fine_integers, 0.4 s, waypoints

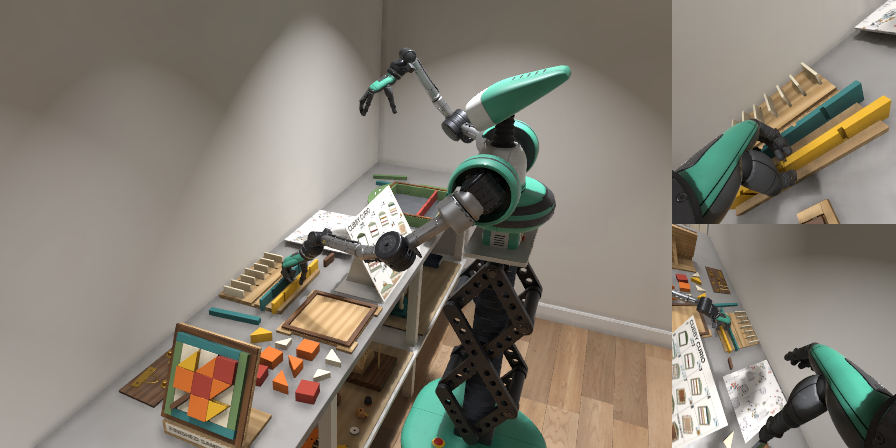R 499 -252 566, -1 0 -100, 82 57 -1, 96, tips 15 -12 123, 21 106 124, 4 106 125, -13 107 122, -28 104 102. L 632 183 46, 0 -1 -100, -100 -1 0, 21, tips 15 -29 125, 23 -65 126, 6 -65 125, -10 -40 66, -22 -39 59. Base. Camera -218 1672 1089, 38 -82 -43, -91 -42 0
49905,-25185,56560,-14510,-27784,71,9600,1506,-1208,12306,2107,10572,12421,398,10638,12530,-1252,10677,12160,-2815,10443,10218,63177,18270,4563,22273,-22033,77,2125,1522,-2869,12492,2341,-6509,12558,632,-6481,12535,-968,-4009,6612,-2161,-3883,5927,0,0,0

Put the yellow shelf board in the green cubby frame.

49892,-25171,56572,-14510,-27784,68,9600,1492,-1200,12307,2112,10562,12425,393,10631,12533,-1256,10666,12164,-2816,10434,10224,63197,18267,4125,22286,-22037,90,2116,1527,-2876,12492,2339,-6513,12556,631,-6486,12533,-972,-4029,6594,-2110,-3894,5870,-3,-3,-1
